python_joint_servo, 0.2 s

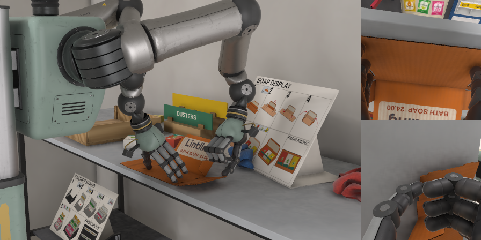R joints 109 15 -132 86 -71 39 -27, 488 -167 41, -38 -10 -92, -92 2 38, 0, tips 0 -4 147, 23 11 108, 0 11 108, -23 11 108. L joints 113 -5 -123 130 -63 -24 131, 398 2 21, 43 -4 -90, -1 100 -5, 126, tips 0 76 145, 23 -77 146, 0 -74 147, -23 -74 147. Torso joints 681. Base. Camera -469 -1183 453, 61 77 -19, 79 -62 0
right.servo_j([1.903, 0.256, -2.296, 1.502, -1.238, 0.680, -0.476])
right.gripper.move(0.000)
right.move_thumb(0.000, -0.004, 0.147)
right.move_index(0.023, 0.011, 0.108)
right.move_middle(0.000, 0.011, 0.108)
right.move_ring(-0.023, 0.011, 0.108)
left.servo_j([1.966, -0.082, -2.150, 2.260, -1.100, -0.423, 2.291])
left.gripper.move(0.126)
left.move_thumb(0.000, 0.076, 0.145)
left.move_index(0.023, -0.077, 0.146)
left.move_middle(0.000, -0.074, 0.147)
left.move_ring(-0.023, -0.074, 0.147)
torso.move(0.681)
base.move(0.000, 0.000, 0.000)

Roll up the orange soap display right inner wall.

right.servo_j([1.914, 0.223, -2.298, 1.493, -1.271, 0.706, -0.470])
right.move_thumb(0.000, 0.012, 0.138)
left.servo_j([1.932, -0.099, -2.181, 2.241, -1.095, -0.448, 2.325])
left.gripper.move(0.117)
left.move_thumb(0.000, 0.072, 0.147)
left.move_index(0.023, -0.057, 0.152)
torso.move(0.679)
